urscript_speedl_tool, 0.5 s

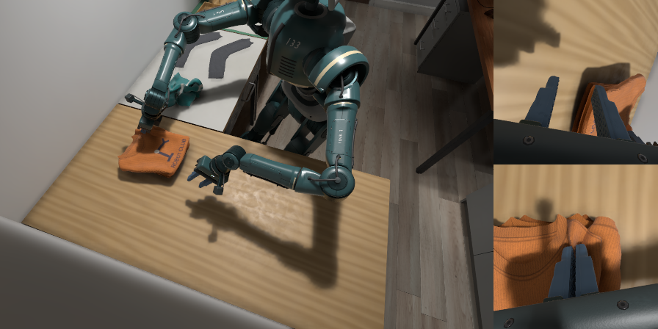R -413 806 629, -50 87 4, 10 1 99, 3. L -172 792 388, -68 73 -3, -72 -66 21, 39. Base. Camera 1673, 1 87 50, 100 -1 0

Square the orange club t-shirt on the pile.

speedl(in_tool([0.003, 0.011, -0.010, 0.16, 0.03, 0.13]), a=5) # right
rq_move(255) # right
speedl(in_tool([0.000, 0.000, 0.000, 0.00, 0.00, 0.00]), a=5) # left
rq_move(164) # left
set_base([0.000, 0.000, 0.000])
